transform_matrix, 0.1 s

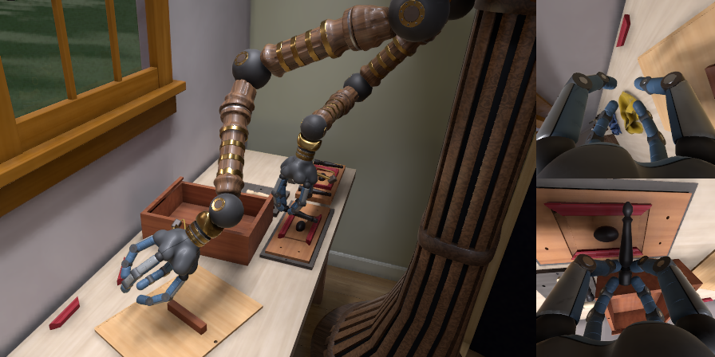R 402 159 114, 15 19 -97, 53 81 24, 30, tips 0 -24 177, 23 1 178, 2 26 177, -28 -3 178. L 518 733 146, 52 59 -62, 19 -79 -59, 50, tips 0 35 179, 35 0 178, 0 -34 179, -34 0 179. Base. Camera -123 1291 867, 42 -78 -46, -87 -49 5
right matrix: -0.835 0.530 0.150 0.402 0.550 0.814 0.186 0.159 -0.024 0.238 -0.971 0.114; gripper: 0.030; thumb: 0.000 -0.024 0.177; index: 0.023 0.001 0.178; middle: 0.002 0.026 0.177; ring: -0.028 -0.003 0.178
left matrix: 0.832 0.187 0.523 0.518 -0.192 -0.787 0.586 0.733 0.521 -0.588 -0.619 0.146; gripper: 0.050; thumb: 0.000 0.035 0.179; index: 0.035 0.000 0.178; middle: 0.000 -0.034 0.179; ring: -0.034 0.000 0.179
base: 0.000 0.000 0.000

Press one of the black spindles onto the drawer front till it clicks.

right matrix: -0.841 0.534 0.088 0.396 0.541 0.831 0.127 0.193 -0.006 0.155 -0.988 0.106; gripper: 0.015; thumb: 0.000 -0.021 0.176; index: 0.015 -0.003 0.174; middle: -0.003 0.018 0.174; ring: -0.017 0.003 0.173
left matrix: 0.831 0.187 0.523 0.517 -0.192 -0.786 0.587 0.733 0.521 -0.589 -0.618 0.146; middle: 0.000 -0.035 0.178; ring: -0.035 0.000 0.178
